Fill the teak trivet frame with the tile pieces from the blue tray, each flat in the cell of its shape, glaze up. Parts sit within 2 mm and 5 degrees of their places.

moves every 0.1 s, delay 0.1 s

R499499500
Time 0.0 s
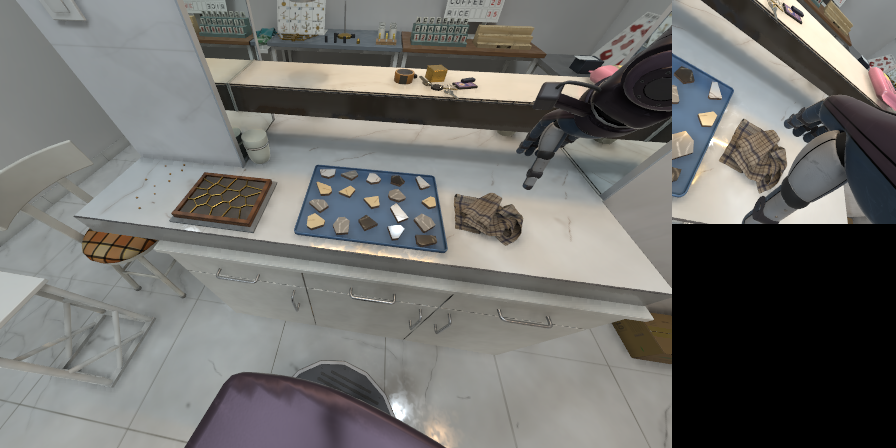C552 R576562328500600500541500591081t513490603i518589604m503590605r489590602l476588586e598518246

R499498500
R498493500e500494500
R498487499e500487499
R498481499e500481499
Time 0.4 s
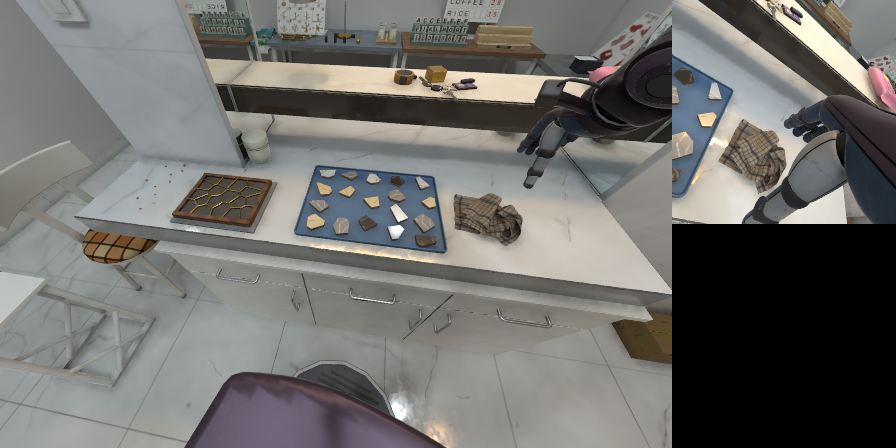C552 R576561328500600500541500591081t513490603i518589604m503590605r489590602l476588586e597518246

R499476499e500479499
R499474500e500478500
R499474500e500478500
R498477500e500478500
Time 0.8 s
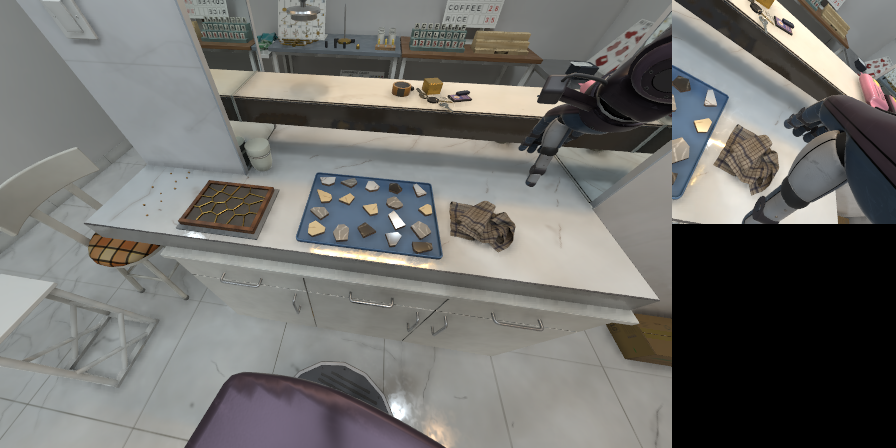C552 R576560328500600500541500591081t513490603i518589604m503590605r489590602l476588586e597518246

R498478500e500479500
R498479500e501479500
R499478499e501478499
R499477499e501477499
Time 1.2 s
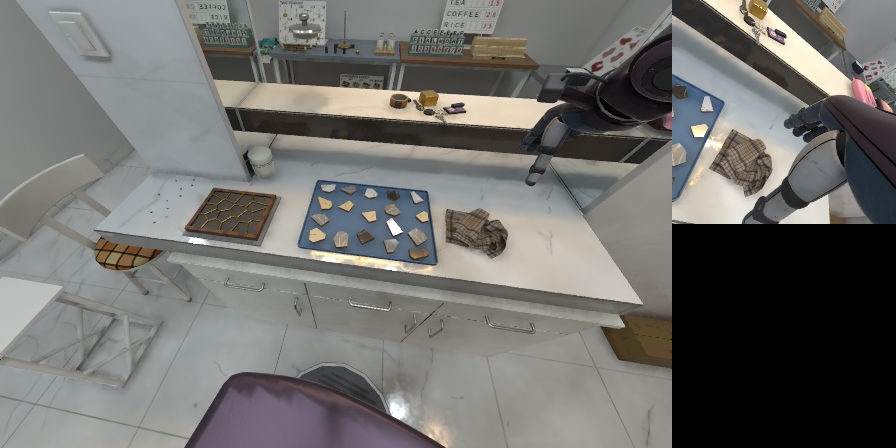C552 R576560328500600500541500591081t513490603i518589604m503590605r489590602l476588586e597517246

R499476500e500477499
R498477500e500478500
R498479500e500479500
R498479500e501479500
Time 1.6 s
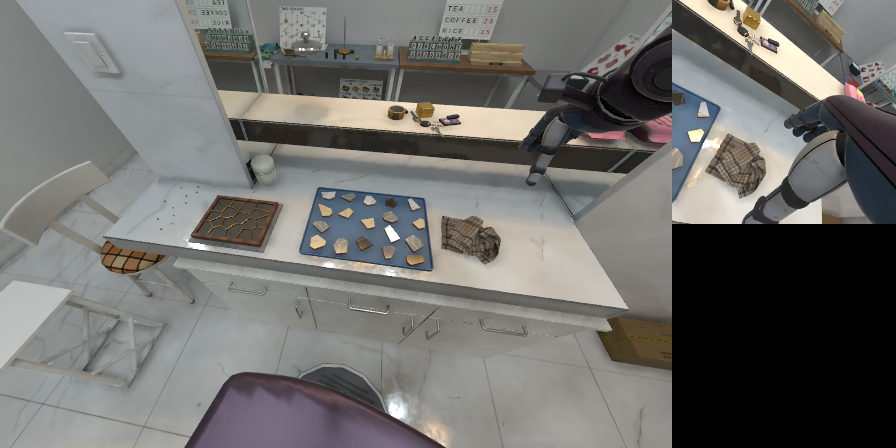C552 R576560328500600500541500591081t513490603i518589604m503590605r489590602l476588586e597518246

R499477499e501478499
R499477499e501477499
R498480499e501478500
R498485500e501482500
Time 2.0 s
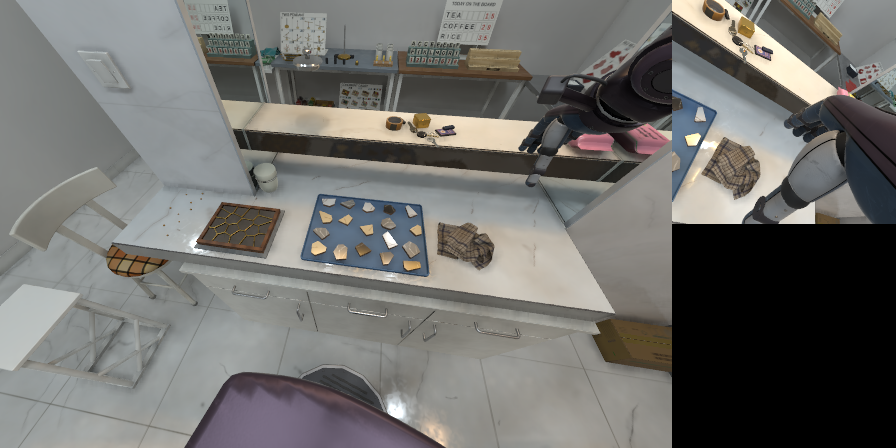C552 R576561328500600500541500591081t513490603i518589604m503590605r489590602l476588586e597518246

R498492500e501490500
hold
hold
hold
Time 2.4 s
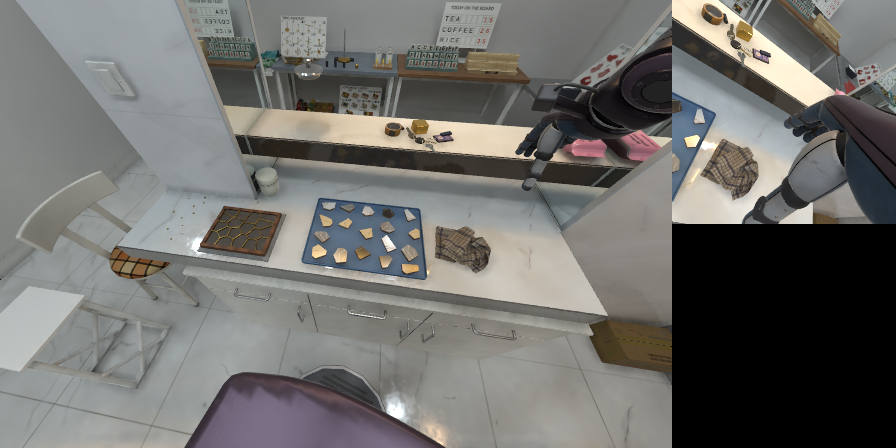C552 R576562328500600500541500591081t513490603i518589604m503590605r489590602l476588586e598518246

B502503503
B506512510
B512525520
B517538530
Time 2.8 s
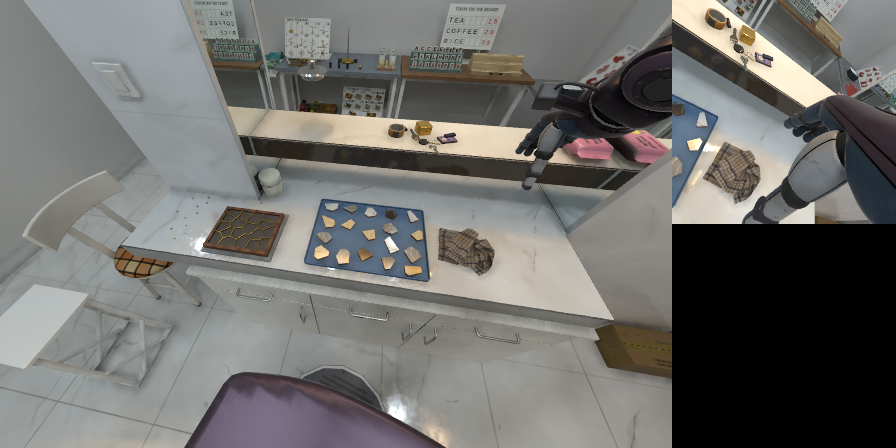C551 R575562329499600501541500591081t513490603i518589604m503590605r489590602l476588586e597518246

B521547537
B524554543
B525557546
B525558546
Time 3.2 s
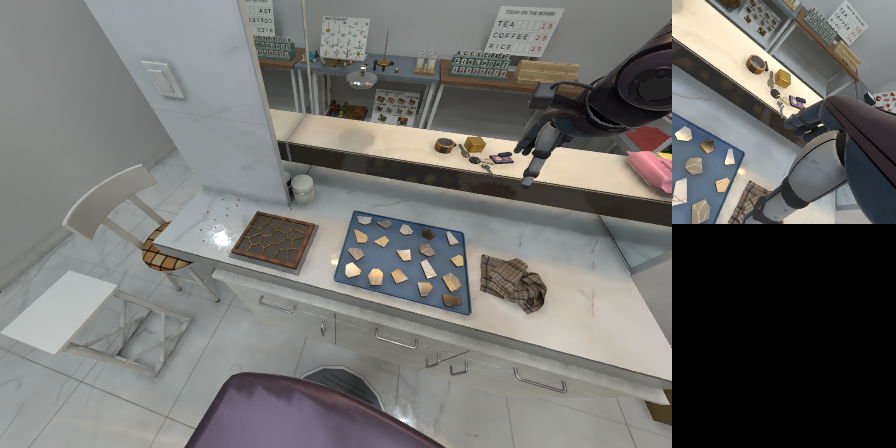C552 R575562328500600500541500591081t513490603i518589604m503590605r489590602l476588586e600517242

B524554543
B522549539
B518541533
B514530525
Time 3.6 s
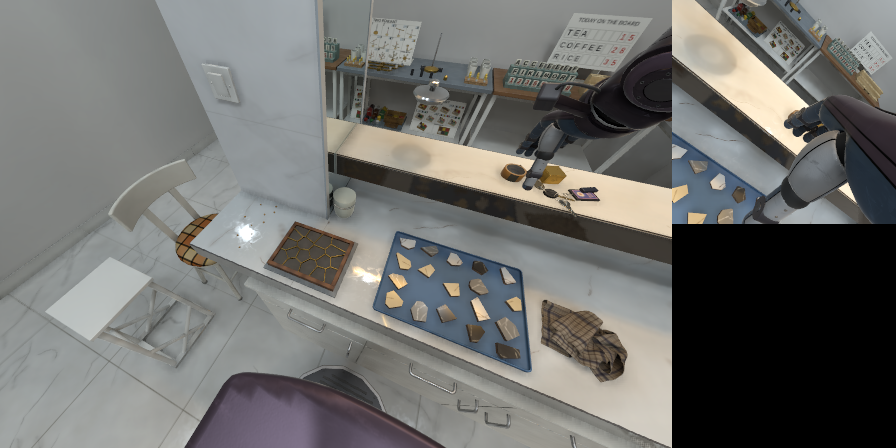C552 R576562328500600500541500591081t513490603i518589604m503590605r489590602l476588586e600518241

B509517514
hold
hold
hold
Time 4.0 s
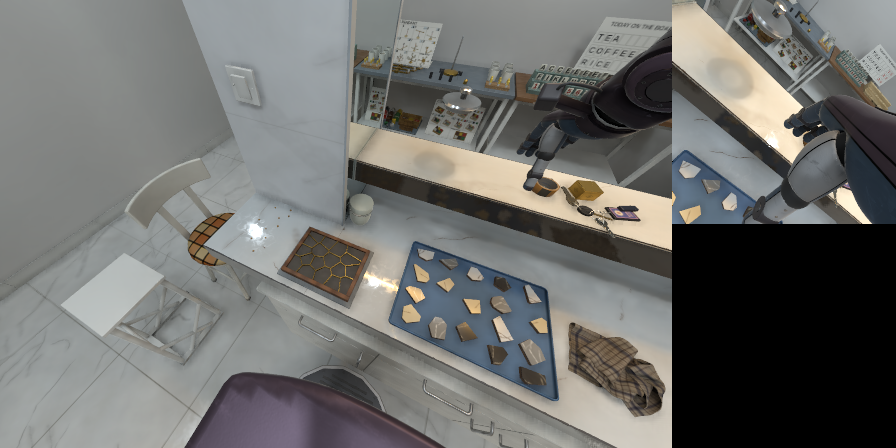C552 R576562327500600500541500591081t513490603i518589604m503590605r489590602l476588586e598518244

hold
R496500503
hold
hold
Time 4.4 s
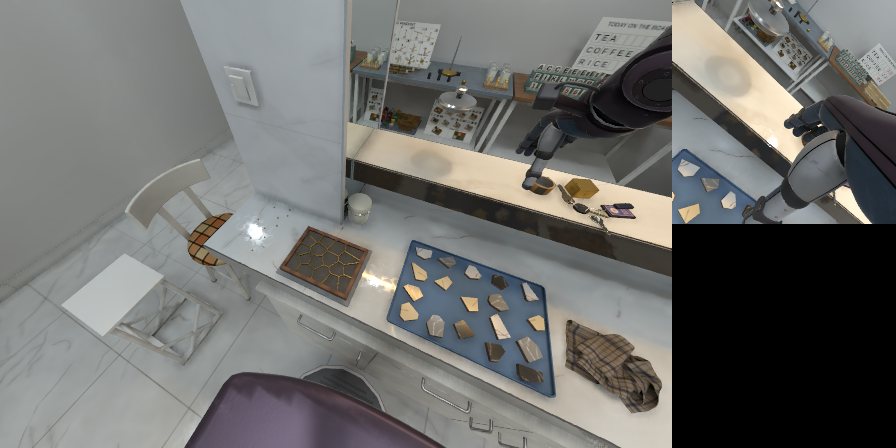C552 R576562328500600500541500591081t513490603i518589604m503590605r489590602l476588586e598518246

hold
hold
hold
hold
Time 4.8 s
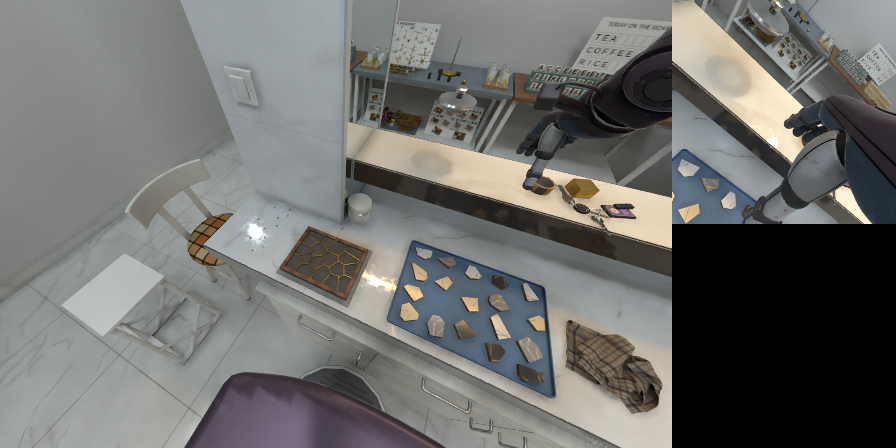C552 R576562328500600500541500591081t513490603i518589604m503590605r489590602l476588586e598518246

Rm500497500
Ri498500500m500480498r500487501l500496502
Ri496500500m501457483r500463494l502476506
Ri495500500m502452463r502447471l505451493
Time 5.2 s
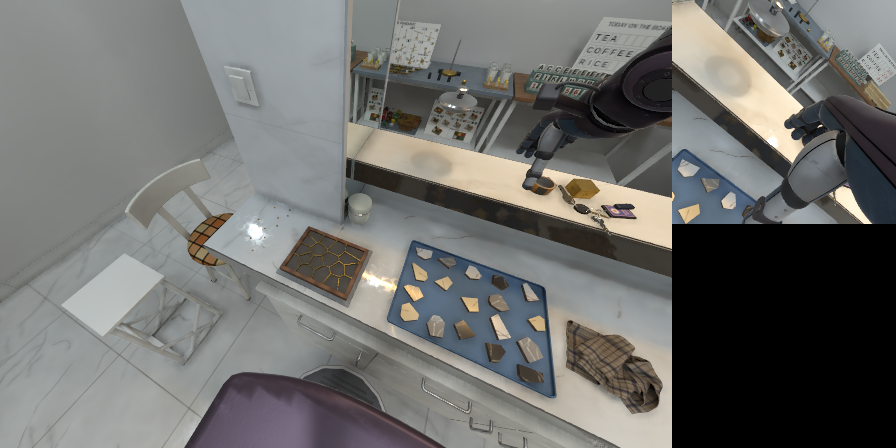C552 R576562328500600500541500591081t513490603i517589604m503584605r489588603l476587586e598518246

Rm501469462r502458456l506449470
Rm501488476r502481462l504469460
Rr501496482
Rm500499495l500500489
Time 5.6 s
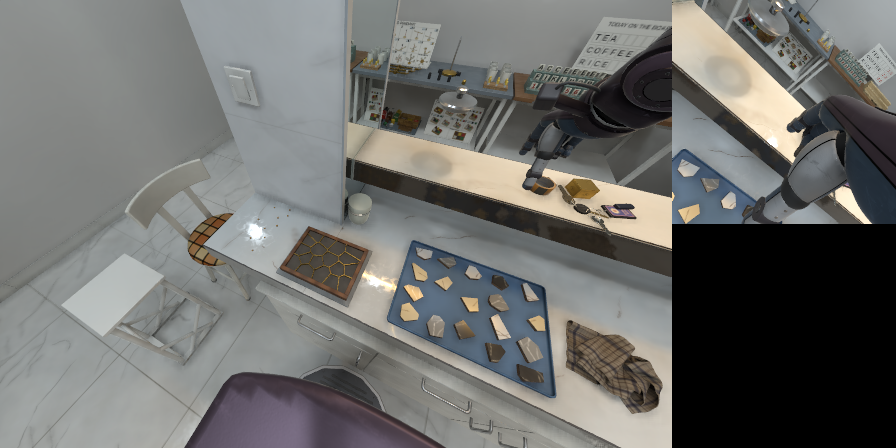C552 R576562328500600500541500591060t513490603i513587604m505537566r491534561l482531558e598518246

Rr500500498l500501497
R496502501499499500500m500500497r500500496l501501498
R487508506497496499500
R474519514495491498500r500500498
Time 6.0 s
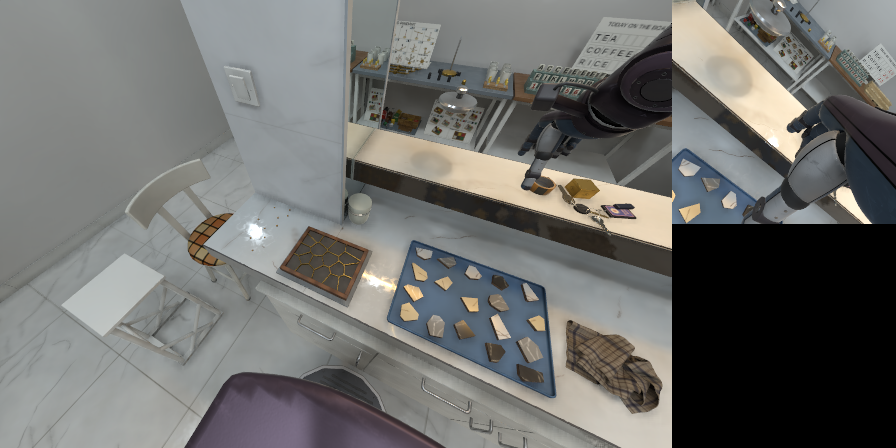C552 R576562328500600500541501591060t513489603i513587604m505537562r492534558l482533551e597518246

R458531521492486497500
R443543523489481497500
R430552521487477497500e467515555
R420558516487475499500e460521557
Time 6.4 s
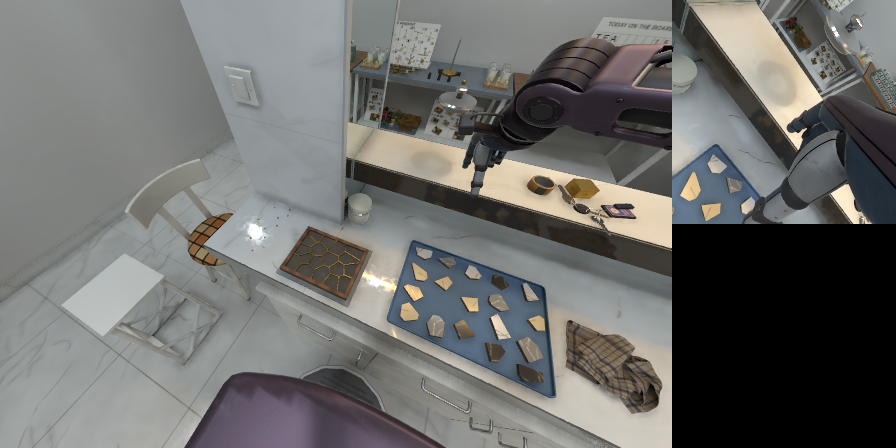C552 R561574335504599489523510597060t513489603i513587604m505537562r492534556l482533550e591520261

R415559507488475501500e457528553
R415557498489475502500e457533546
R423549491491478503500e459530536
R435539488492482504500
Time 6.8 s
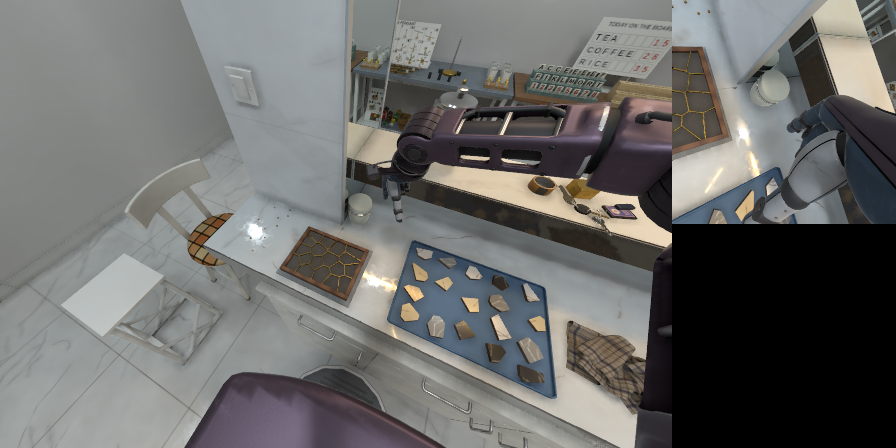C552 R524601338512595472485530594060t513489603i513587604m505537562r492534556l482533550e574531283

R455525489495488503500
R476512493498494502500
R492504496
hold
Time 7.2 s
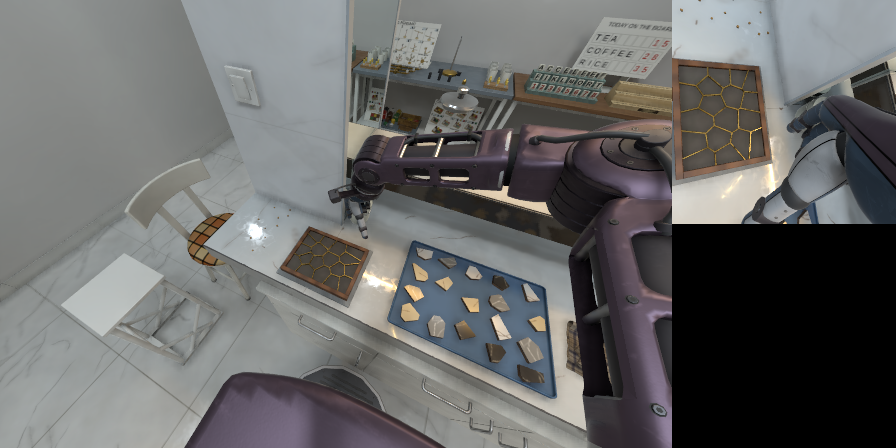C552 R509610334514594468470535589060t513489603i513587604m505537562r492534556l483533550e563539291

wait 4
R499499499
R498499499
R498499499
hold
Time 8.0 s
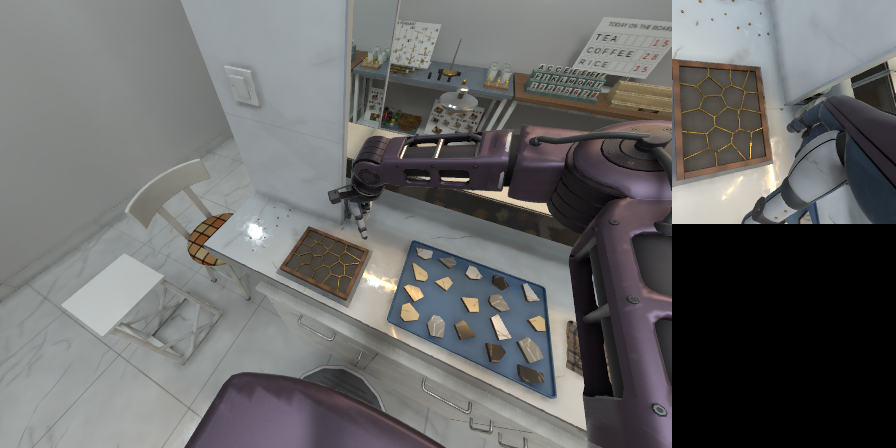C552 R508610334513594468470535589060t513489603i513587604m505537562r492534556l482533550e563539291

hold
R508485497
R518472494499500500500t500505501i500495501
R530471490t500512501i500488501
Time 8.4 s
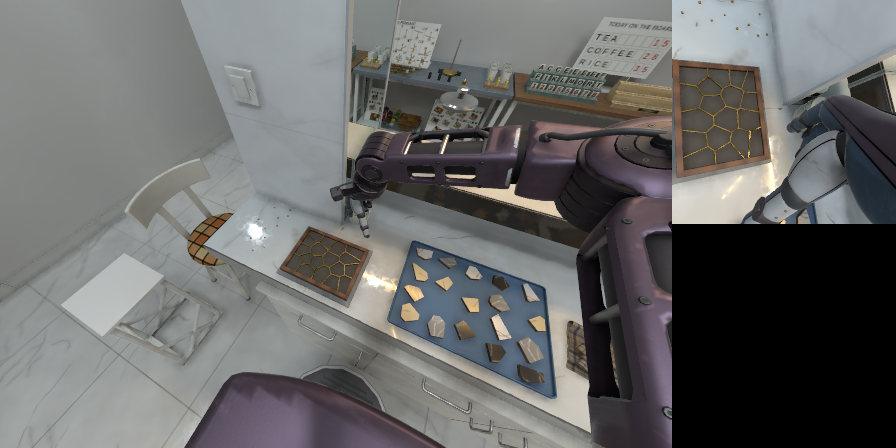C552 R511606334513594468470534589060t513489603i513587604m505537562r492534556l482533550e564538290

R539479487498499499500t500513501i500488501e530486480
R549489485t500513500i500492499e536491475
R556495483497500499500t500502500i500503499e540497471
R560499482497500499500t500508500i500496500m500500499r500500498l500500499e541502468
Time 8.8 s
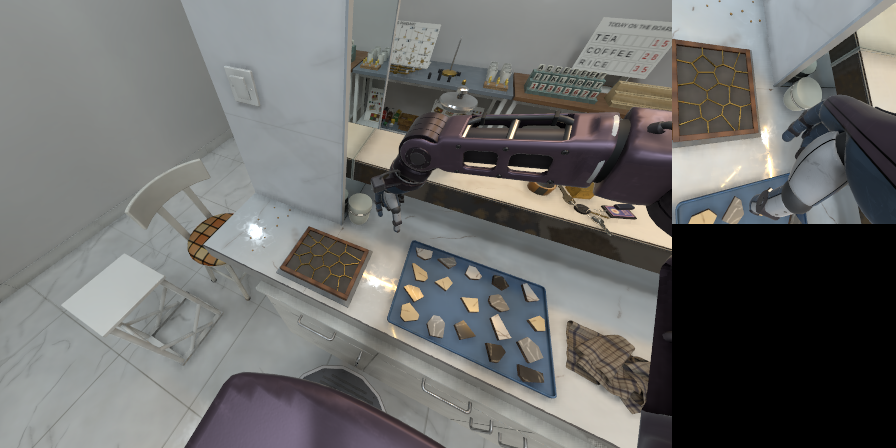C552 R528599329514593466470536588039t513504604i513574606m505537562r492534556l482533550e576532282

R561500482497500499500t500503500i500498500m500499500r500500499l500499500e538503466
R559500482497500498500t500508500i500492500m500500499r500500499l500500499
R558500482497500498500t500499500i500499500m500500501r500500501l500500501
R559500482497500499500t500504500i500497500m501500500r500500501l500500499
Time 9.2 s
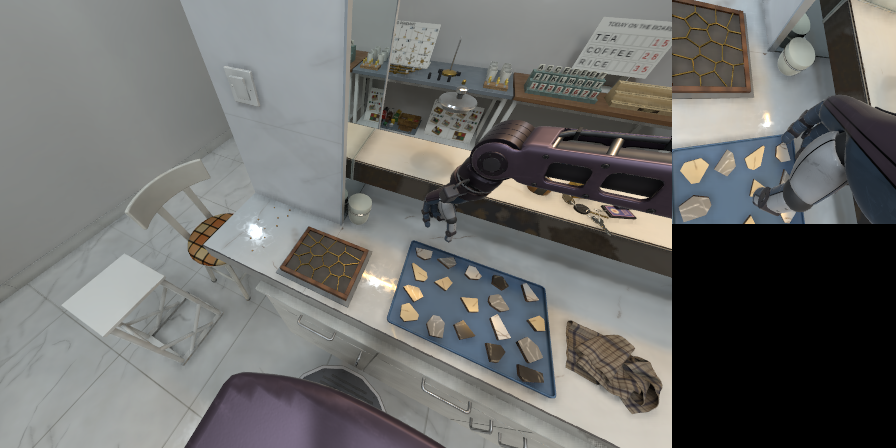C552 R553599321515592463470540587032t513509605i513570606m505536562r492534555l482533550e592534268

R560500482497500499500t500497500i500502500m500500501l500500501e524506464
R560499482497500498500t500498500
R558499483
R549499485498500499500
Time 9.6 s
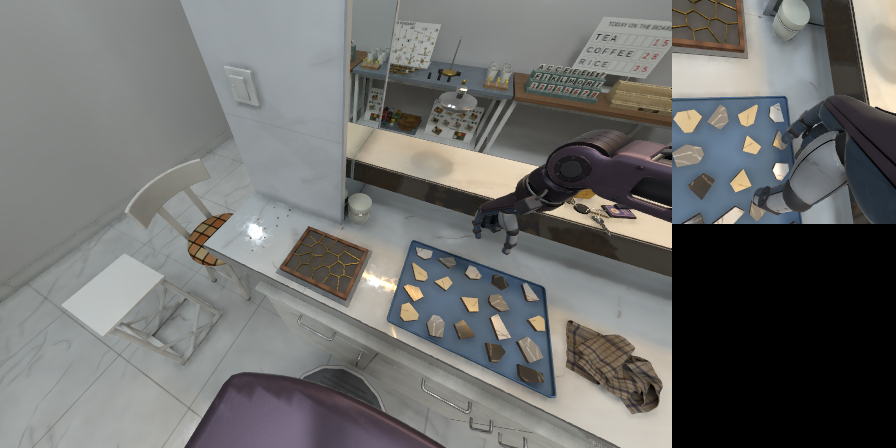C552 R576599315516590460471543585033t513508605i513571606m505537562r492534556l482533550e602536253

R539499488498500499500
R527500492
R516500495499500499500
R507499497
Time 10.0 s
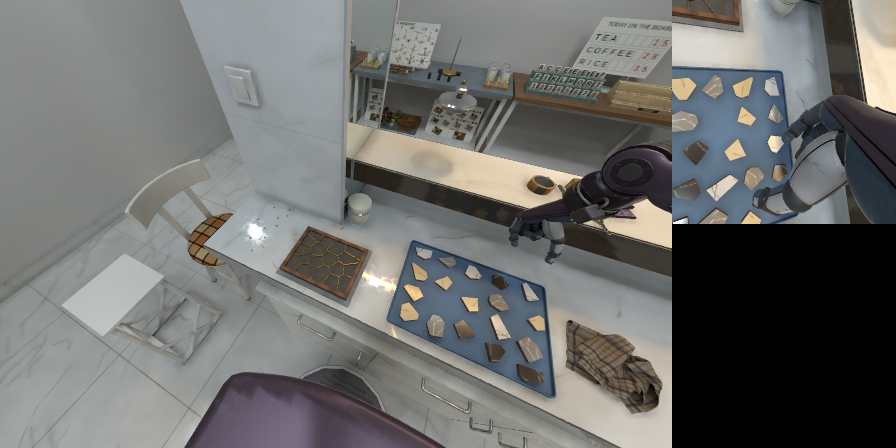C552 R594599309516589458471545584035t513507605i513572606m505537563r492534556l482533550e606540245

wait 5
R498500500
hold
hold
R498499500
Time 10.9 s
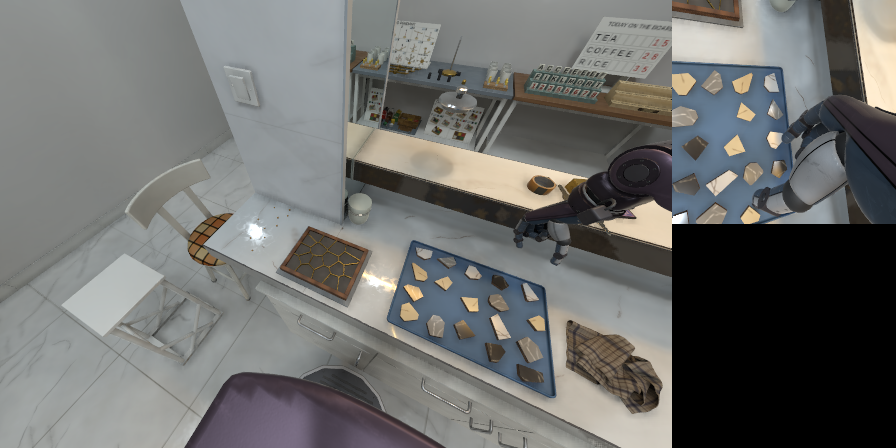C552 R595599309517589457471546584035t513507605i513572606m505537563r492534556l482533550e607540244

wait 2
R504499497500504500500e501498496
R510499494500509500500e502497492
R516500490500515499500
R521500487500519499500
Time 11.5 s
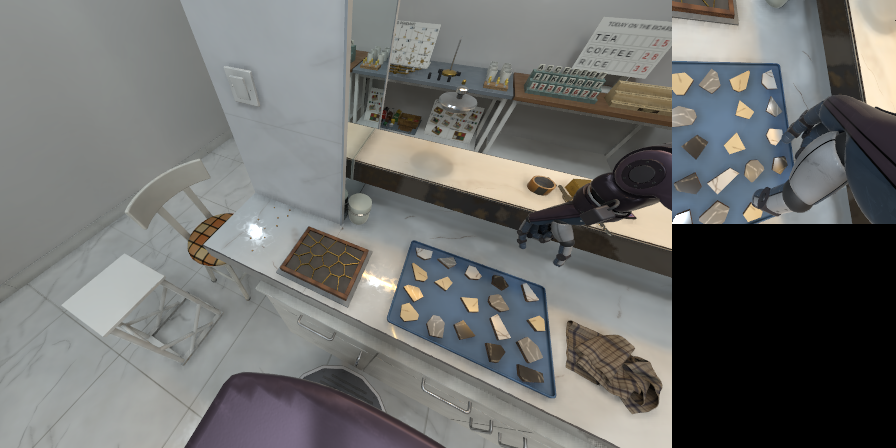C552 R597599308514589456476546585035t513507605i513572606m505537563r492534556l482533550e607539243

R528499483500524500500
R532499481500527500500
R534499480500529500500
R535501480500530499500
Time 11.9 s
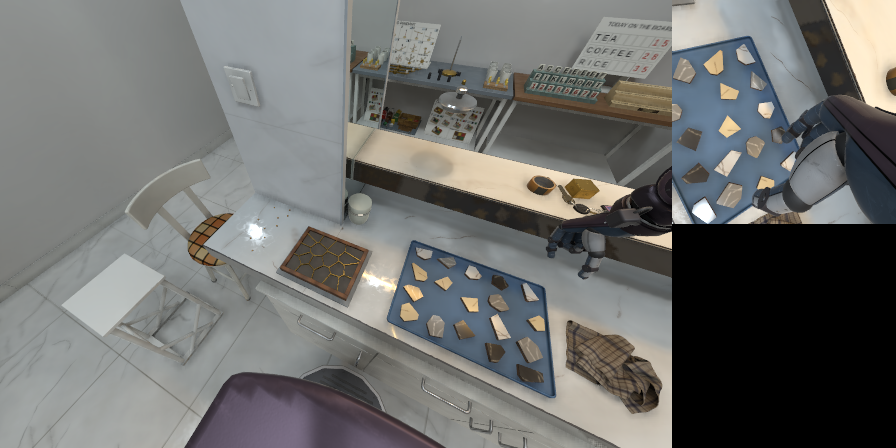C552 R606599303502589454500546589035t513507605i513572606m505537563r492534556l482533550e609541235

R535509480500530499500e503504482
R533520480500529499500
R529532482500525499500
R523540486500520500500
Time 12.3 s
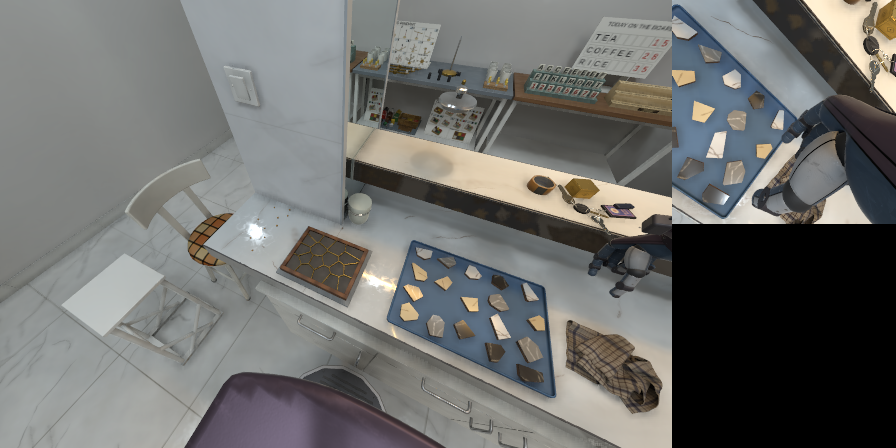C552 R622603294481589458541546579035t513507605i513572606m505537563r492534556l482533550e611543228

R515537490500514500500
R509527494500508499500
R503514497500504499500
hold
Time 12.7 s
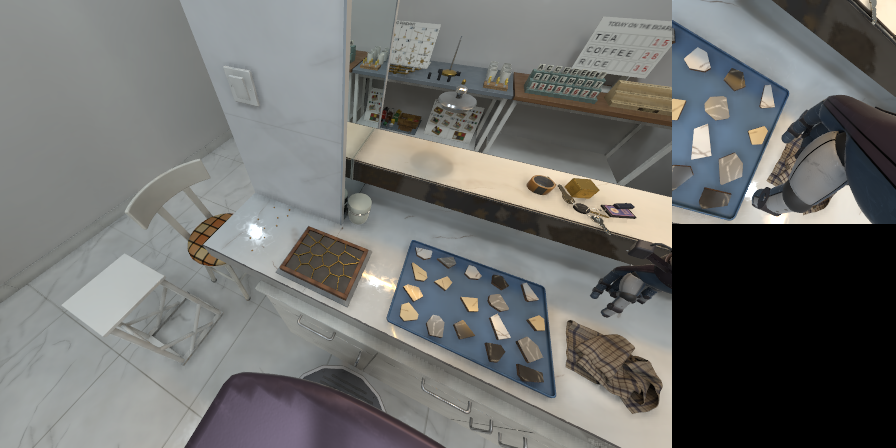C552 R629616289472589463557546568035t513507605i513572606m505537563r492534556l482533550e611548227

hold
hold
R496506500501495498500
R492514501502490495500t500493500i500507500
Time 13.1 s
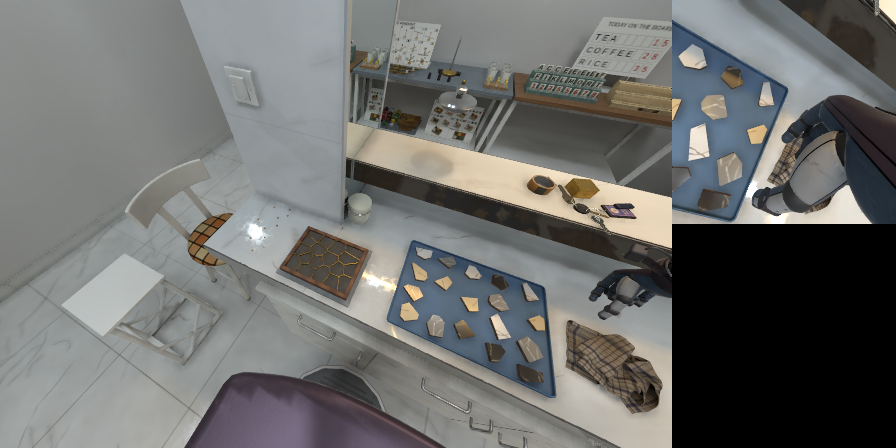C552 R630618289472589464559546567035t513507605i513572606m505537563r492534556l482533550e612549227

R487523501503485492500t500491500i500509500
R484529501504481490500
R480537501506475487500
R478543501508472486500
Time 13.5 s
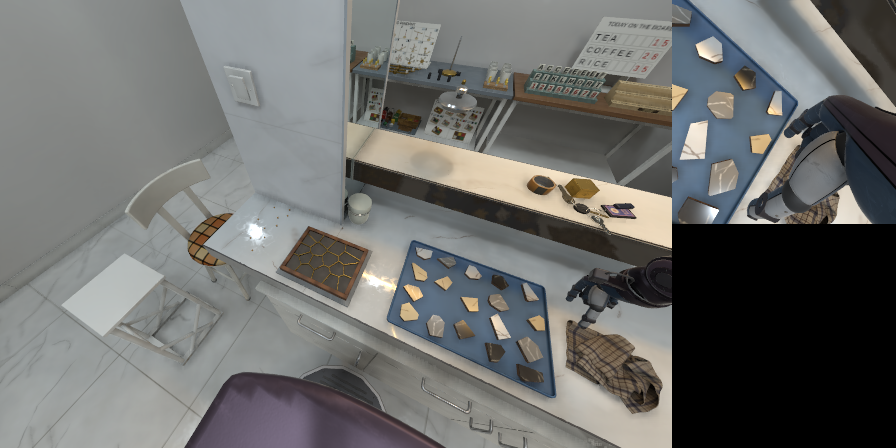C552 R626627289488592463548538579046t513499605i512580606m505537563r492534556l482533550e612552225

R477546500511470486500
R477547500512470487500e499529490
R477547499513471488500e498531490
R478546499514472489500
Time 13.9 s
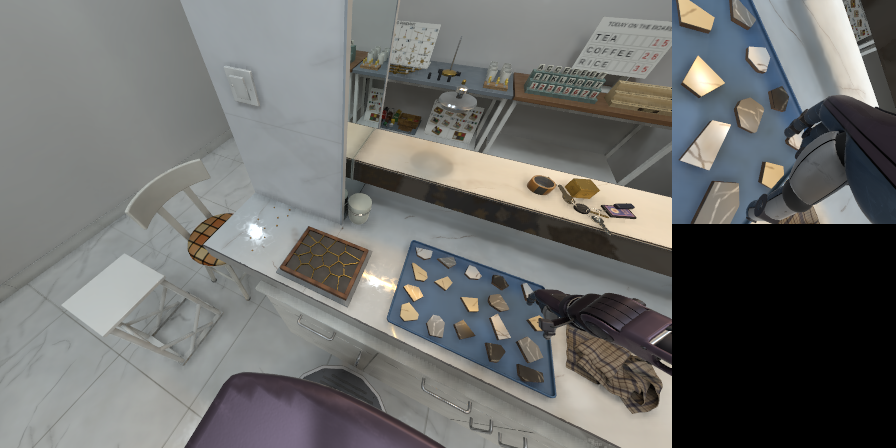C552 R619646290520595477517520597048t513498605i512581606m505537563r492534556l482533551e612560223

R480540499513475492500
R484533499511480494500
R489522499508487496500
R493514499505492498500
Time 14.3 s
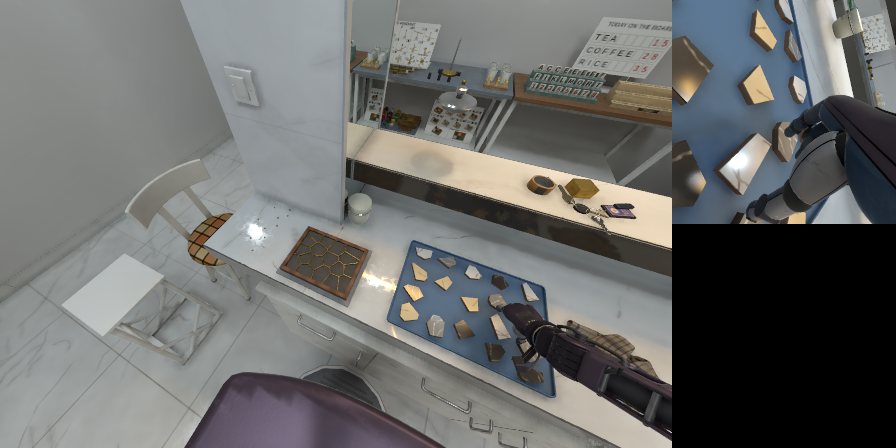C552 R611664291536593506481501598048t513498605i512581606m505537563r492534556l482533551e610573221

R497506500503496499500
R499502500
hold
hold
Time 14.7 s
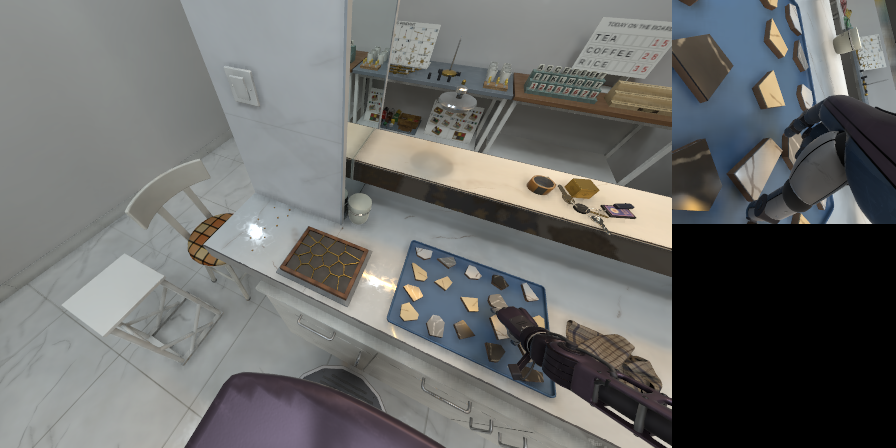C552 R610666291536593511476498597048t513498605i512581606m505537563r492534556l482533551e609577219

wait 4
R500499500
hold
hold
hold
R499505501
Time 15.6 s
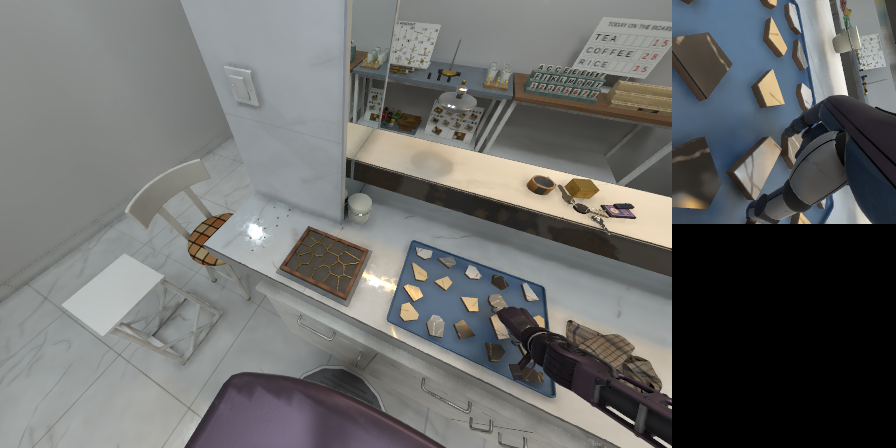C552 R610666291536593511477498597048t513498605i512581606m505537563r492534556l482533551e609577219

R498509501
R498510501
R499509501t500504500i500496500
R499506501
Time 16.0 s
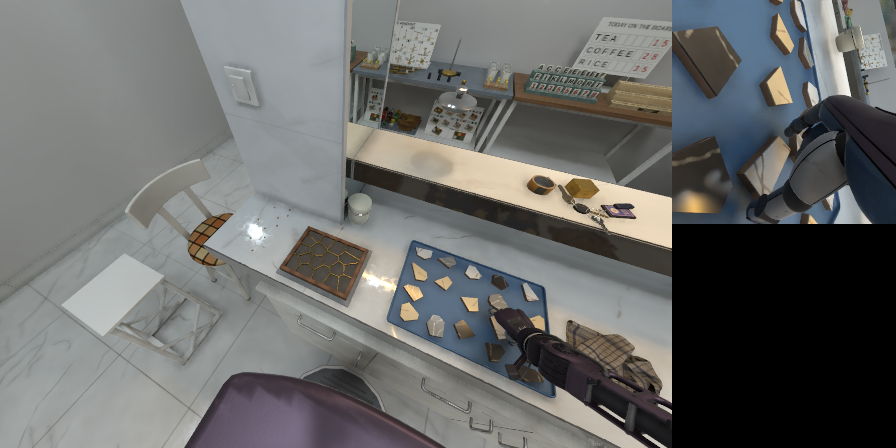C552 R610669291536593511477498597048t513498605i512581606m505537563r492534556l482533551e608579220

R499503500t500504500i500496500
Rt500504500i500496500
Rt500504500
Ri500496500
Rt500504500i500496500
Rt500501500i500499500
Rt500506500i500495500m500500498r500500498l500500498
Rt500507500i500494500m500500497
R499499500t500508500i500493500r500500497l501500498
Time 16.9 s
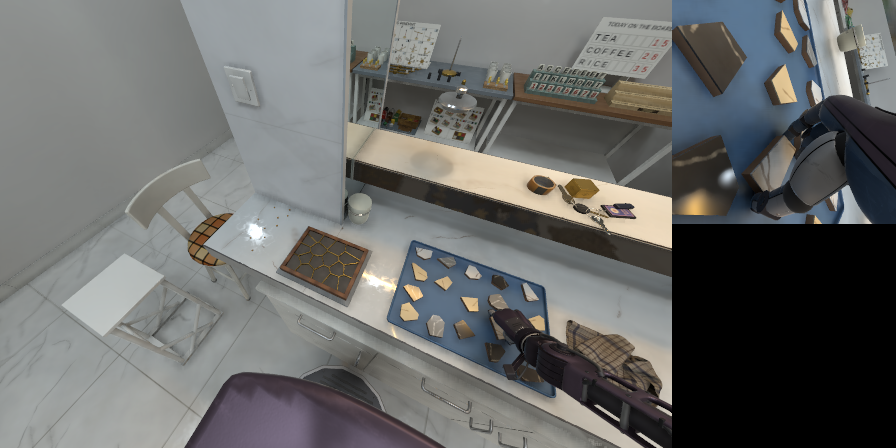C552 R610671291536593511477498597038t513504605i512574605m505537562r492534555l482533550e608581220

R499494500i501492500m500500497l501500498
R498488501m500500497r500500498
R492479505500498500500r500500498l500500498
R483473509500495500500m500500497r500500498l500500498
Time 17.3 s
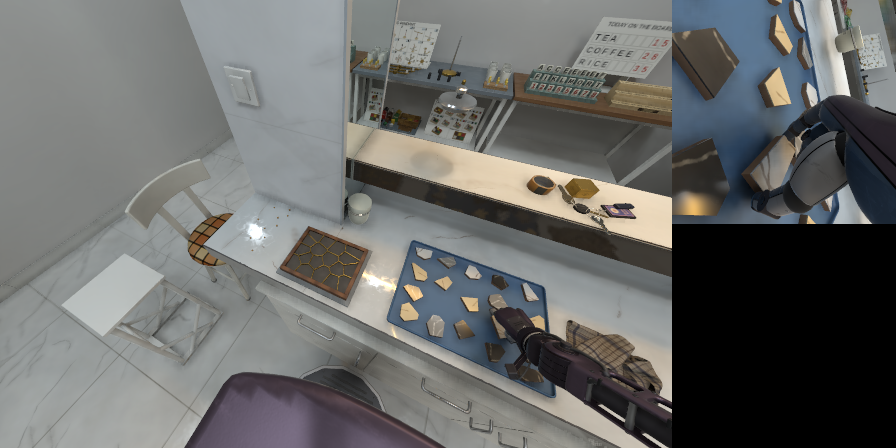C552 R610668292536593511476498597037t512505605i513573605m505537558r492534552l483533547e608579220

R473475515500492500500
R464482520500490500500t501508500m500500498r500500498l500501498
R455490526500488500500e499498528
R449496530500486500500
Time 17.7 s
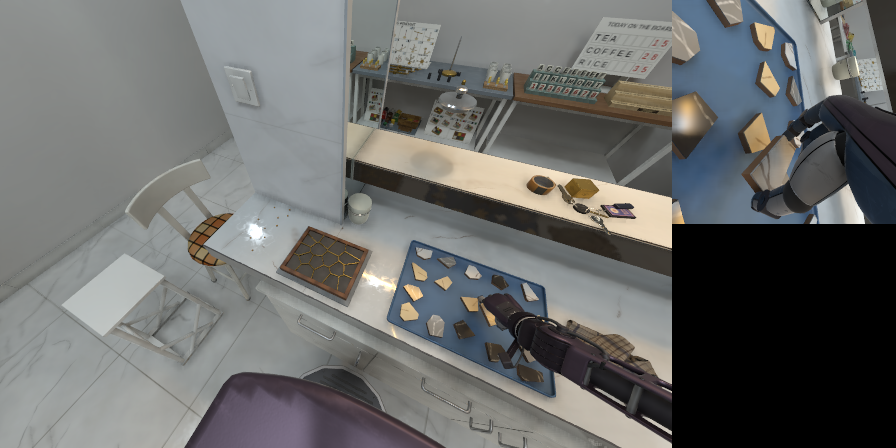C552 R598659299535593515465498594037t513505605i513573605m505537555r492534550l482534545e610574223

R447499532500485500500
R446500532500484500500m500501499r500501499l500501499
R446499531500484501500
R445499531500484501500e484502546
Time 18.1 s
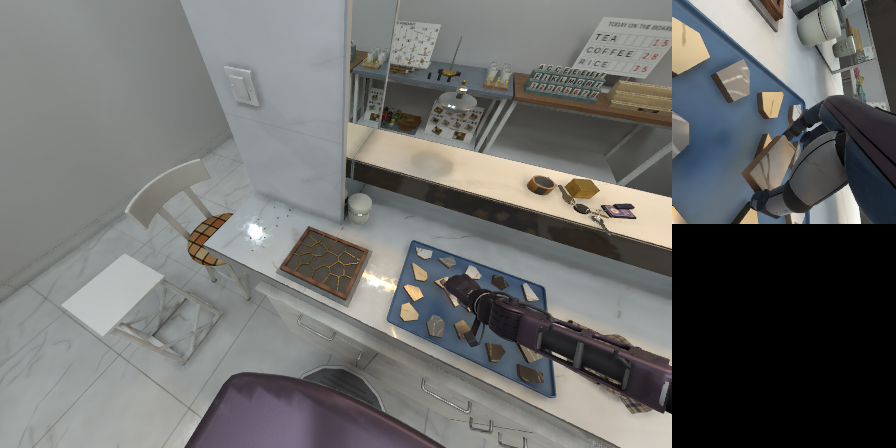C552 R576659312531592522445498584038t513505605i513573605m505537555r492534549l482534544e607576238

R445499532500485500500
R445499532500485500500i500492500r499501499
R445499531500484500500
R446499531500484500500
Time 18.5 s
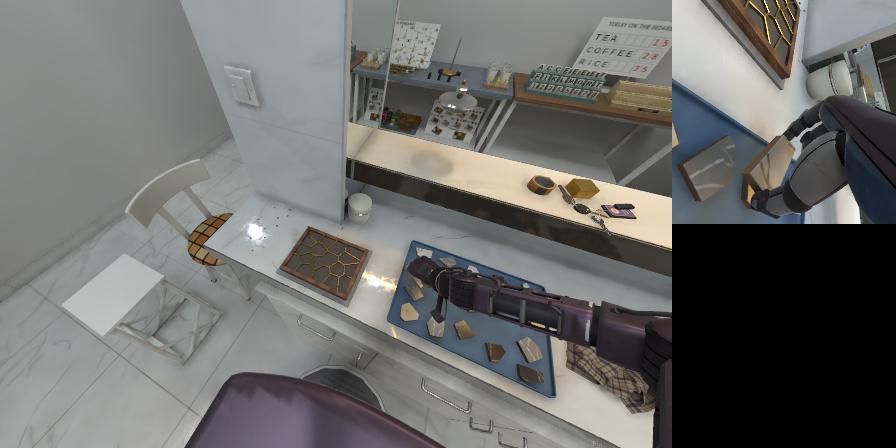C552 R554659325525593528429498570038t513505605i513573605m505538554r492535548l482535544e599577257

R446499531500485500500
R445499532500485500500
R445501531500484500500
R447503531500485500500
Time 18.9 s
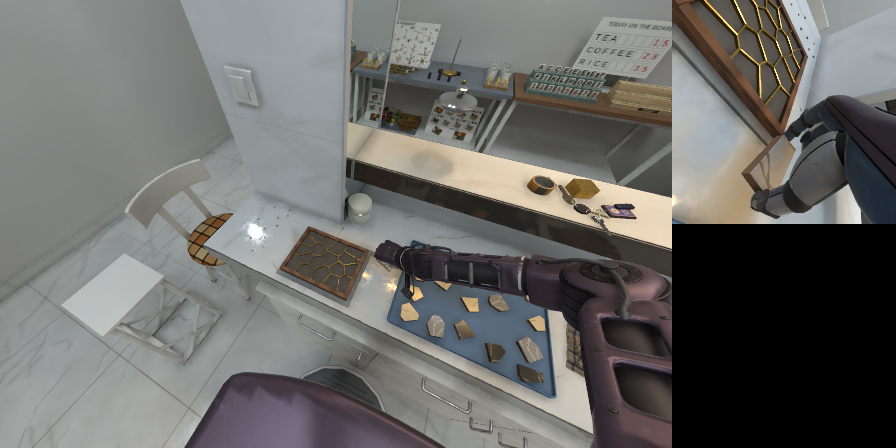C552 R532659338518593533415498552038t513505605i513573605m505538554r491535548l482535544e584576276

R454505526500487500500
R463506521501490500500
R475506514501493500500
R484505508500495500500
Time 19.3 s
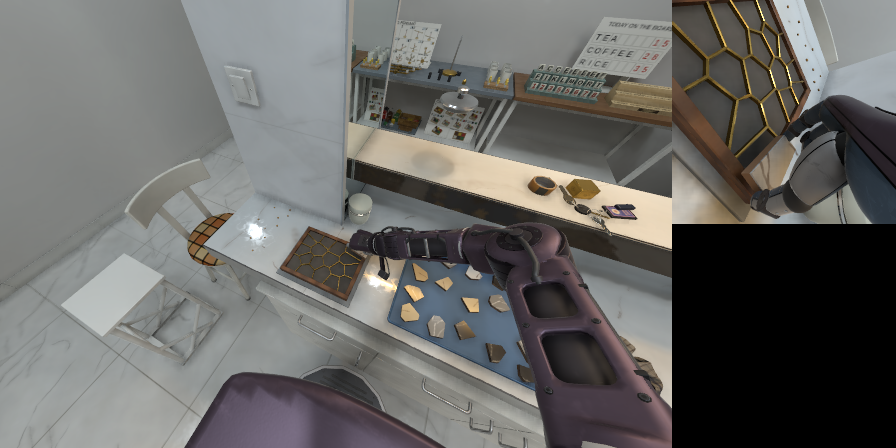C552 R516661348513593535408498538038t513505605i513573605m505538554r491535548l482535544e564574289

R492502503
hold
hold
R500500499
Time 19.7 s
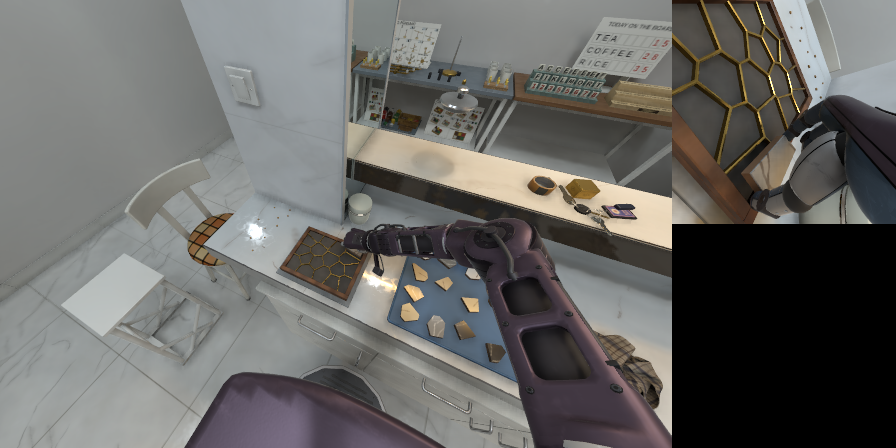C552 R512663350511593536406498534038t513505605i513573605m505538554r491535548l482535544e558574292

hold
R499501499
R500503499501499500500
R500505499
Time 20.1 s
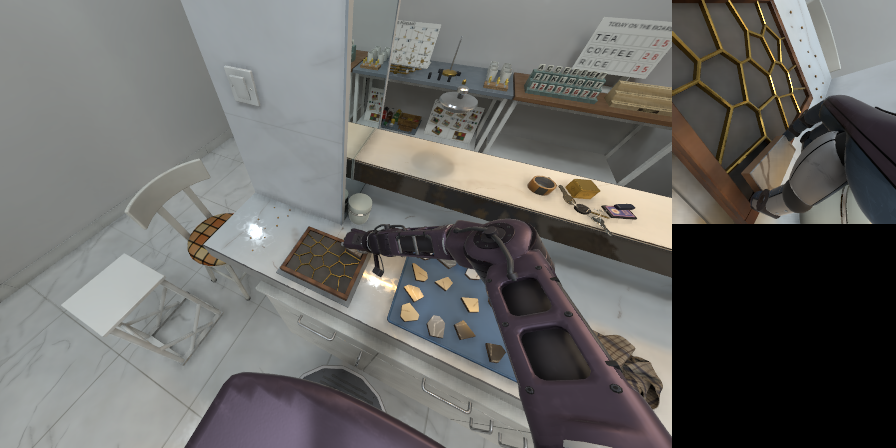C552 R512663350511593536406498534038t513505605i513573605m505538554r491535548l482535544e558575292

R500506499
R499505499
R499503499
R499501499t500504500i500496500
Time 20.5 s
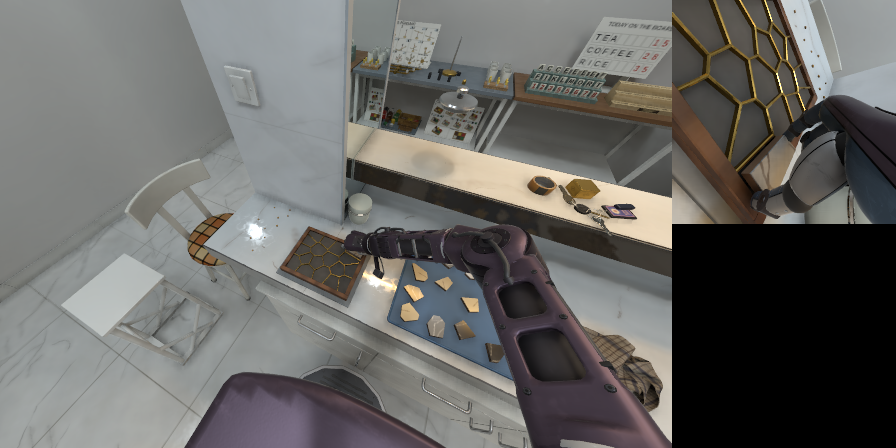C552 R512665350510593537406498533038t513505605i513573605m505538554r491535548l482535544e557577291

Rt501500500i500501500
R499501500t501498500i500502500
Rt501496500i500504500
R500501500t501496500
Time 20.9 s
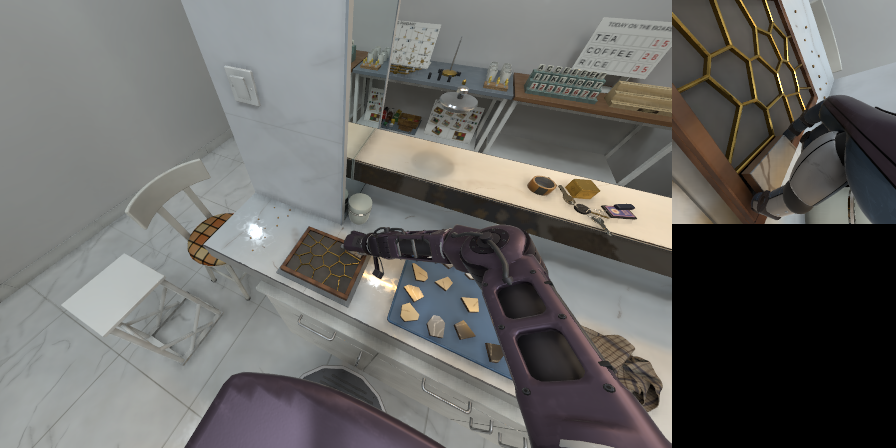C552 R512665350511592536406498533040t512504604i513575605m505538554r491535548l482535544e557577291

hold
Rt501497500
Rt502497500
Rt502497500
hold
R500497499t501499500i500501500m500500501r500500501l500500501
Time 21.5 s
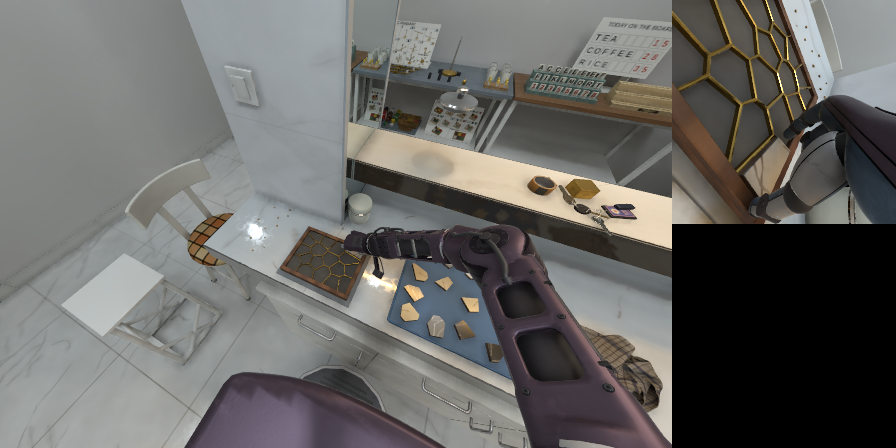C552 R512666350511592536406498533045t513500604i513578605m505538554r491535548l482535544e557577291

R499492499t501500500
R503488496500502500500t500505500i500495500m500499508r501499507l501498506
R510486491500504500500t499505500i500495500l501498506
R519487483500507500500t499505500
